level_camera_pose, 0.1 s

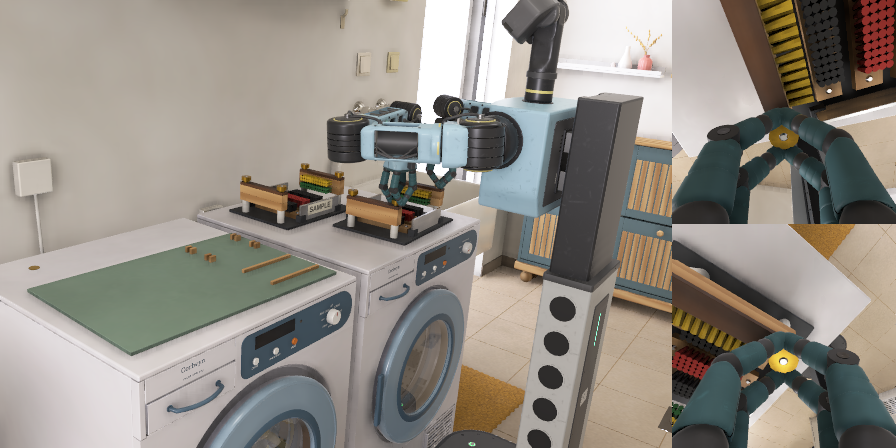R 331 456 1872, 0 100 -1, 100 0 -3, 0, tips 19 -3 130, 19 3 130, -19 3 131, -19 -4 129. L 186 455 1661, 0 100 0, 79 0 62, 0, tips 20 1 129, 19 -5 130, -19 -2 130, -19 4 130. Base. Camera 1420, 2 30 95, 100 -6 0
R583614718500600499600500497000t500500500i500500500m500500500r500500500 L547614665500600500579500562000t500500500i500500500m500500500r500500500 B500500500

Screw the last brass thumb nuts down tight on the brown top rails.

R583614718500600500578500438000t499505498i500490495m500488494r500509495 L546613665500600500600500502000t499495498i500512494m500509495r500490495
